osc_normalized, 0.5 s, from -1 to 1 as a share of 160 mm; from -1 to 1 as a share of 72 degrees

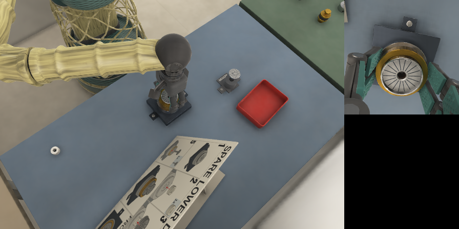R 803 -50 62, -1 0 -100, -100 -2 1, 68. Camera 1093 -262 776, -30 24 -92, 55 84 4

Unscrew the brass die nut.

[0.000, 0.002, 0.002, 0.000, 0.003, 0.762, 0.06]
